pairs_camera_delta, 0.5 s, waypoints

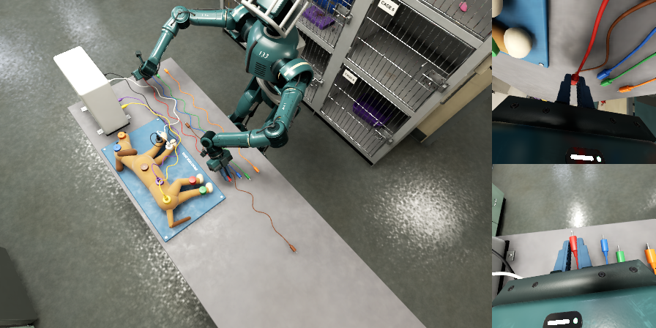R -590 -499 1568, -55 -14 82, 69 -63 36, 13. L -85 61 1332, 36 80 48, 69 -57 44, 13. Base. Camera 1266, 7 -46 -89

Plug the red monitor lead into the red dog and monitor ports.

R: position x=+3 y=-16 z=-92 rotation rx=+5.9 ry=-10.9 rz=-22.9 grip=-13 | L: position x=-10 y=-34 z=-61 rotation rx=+4.0 ry=-33.4 rz=-4.7 grip=-13 | base forward=+0 left=+0 turn_left=+0.0
